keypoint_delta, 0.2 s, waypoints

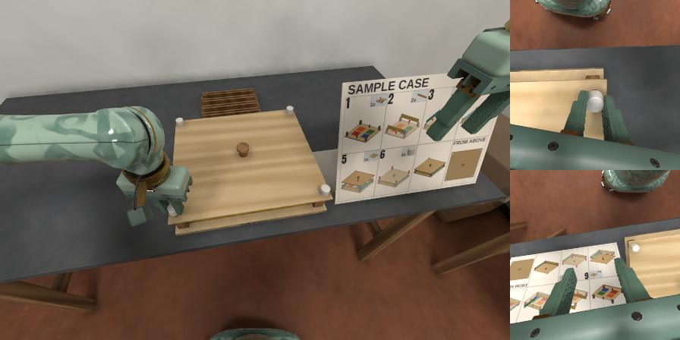R 291 210 243, 1 100 -1, -97 0 -24, 52. L -177 418 224, 0 100 0, -100 -1 9, 20. Base. Head 0 52. Camera 516, 0 79 62, 100 0 0

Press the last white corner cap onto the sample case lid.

R500500500 L499504500520500497480499501 B500500500
